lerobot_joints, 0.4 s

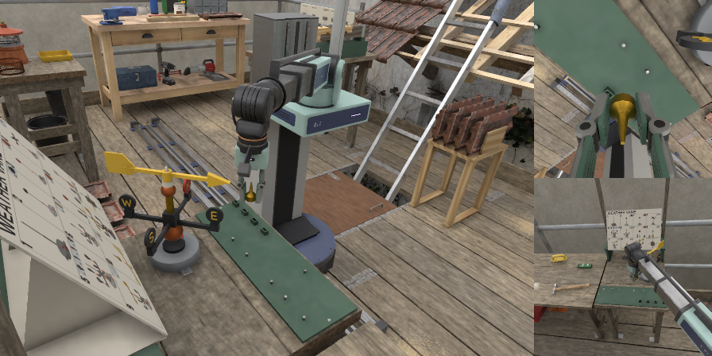R joints 54 97 126 126 0 -97 -13, 470 -567 937, 0 0 -100, -65 -76 0, 25. Torso joints 591. Base. Camera 1090 -981 1424, -69 51 -51, 57 82 5
{"j1.pos": 53.5, "j2.pos": 96.7, "j3.pos": 125.8, "j4.pos": 125.8, "j5.pos": 0.0, "j6.pos": -97.1, "j7.pos": -13.0, "grip.pos": 26, "t1.pos": 590.9, "forward.pos": 0.0, "left.pos": 0.0, "turn_left.pos": 0.0}

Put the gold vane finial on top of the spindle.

{"j1.pos": 59.5, "j2.pos": 103.4, "j3.pos": 143.4, "j4.pos": 143.4, "j5.pos": 0.9, "j6.pos": -102.5, "j7.pos": -51.7, "grip.pos": 16, "t1.pos": 590.9, "forward.pos": 0.0, "left.pos": 0.0, "turn_left.pos": 0.0}
